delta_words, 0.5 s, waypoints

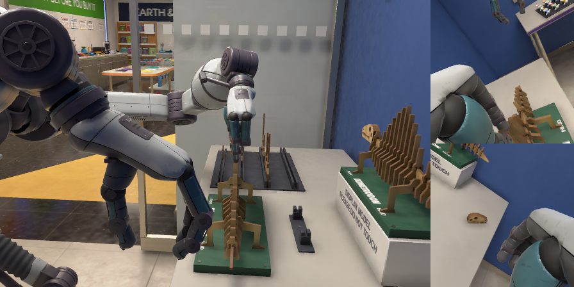R -74 240 404, 0 100 -1, 100 0 -7, 50, tips 22 23 153, 30 93 155, 6 94 154. L 56 267 845, 0 99 -11, -11 10 99, 0, tips 21 -46 153, 25 -69 155, 9 -55 79. Base. Camera 489, 0 28 96, 100 -1 0

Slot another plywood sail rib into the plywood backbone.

R right 0t500500500i500500500m500500500 L up 1 away 4 open 3t500505500i499496500m500500501 B500500500
